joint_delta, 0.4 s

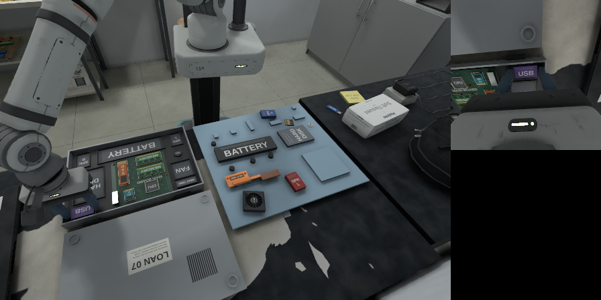R joints 33 65 60 1 54 -44, 652 -377 29, 0 1 -100, 19 -98 -1, 54. Torso joints 486. Base. Camera 942 -93 536, -64 13 -76, 17 99 3

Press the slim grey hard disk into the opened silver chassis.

R477423600500477552524 B500500500
